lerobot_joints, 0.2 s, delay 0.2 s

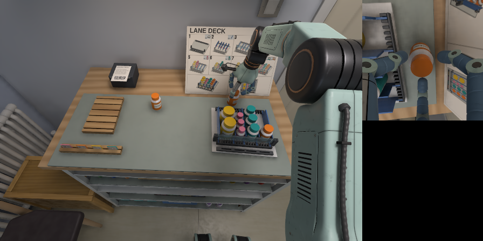R joints 3 43 67 9 59 28, 627 1 949, 7 12 -99, 82 -57 -1, 51, tips 0 -34 147, 29 17 146, -29 17 146. Torso joints 272. Base. Head 3 54. Camera 46 214 1512, 59 3 -81, 5 -100 0
{"j1.pos": 2.7, "j2.pos": 42.6, "j3.pos": 67.3, "j4.pos": 8.7, "j5.pos": 58.7, "j6.pos": 27.6, "grip.pos": 36, "thumb_x.pos": 0.0, "thumb_y.pos": -33.7, "thumb_z.pos": 146.6, "index_x.pos": 29.1, "index_y.pos": 16.7, "index_z.pos": 146.2, "middle_x.pos": -29.3, "middle_y.pos": 17.0, "middle_z.pos": 146.4, "t1.pos": 272.3, "forward.pos": 0.0, "left.pos": 0.0, "turn_left.pos": 0.0, "pan.pos": 2.9, "tilt.pos": 54.1}

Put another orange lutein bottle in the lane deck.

{"j1.pos": 2.7, "j2.pos": 42.5, "j3.pos": 67.3, "j4.pos": 8.7, "j5.pos": 58.7, "j6.pos": 27.5, "grip.pos": 27, "thumb_x.pos": 0.0, "thumb_y.pos": -25.1, "thumb_z.pos": 146.6, "index_x.pos": 22.7, "index_y.pos": 13.5, "index_z.pos": 146.2, "middle_x.pos": -22.9, "middle_y.pos": 13.7, "middle_z.pos": 146.4, "t1.pos": 272.3, "forward.pos": 0.0, "left.pos": 0.2, "turn_left.pos": 0.0, "pan.pos": 2.9, "tilt.pos": 54.1}
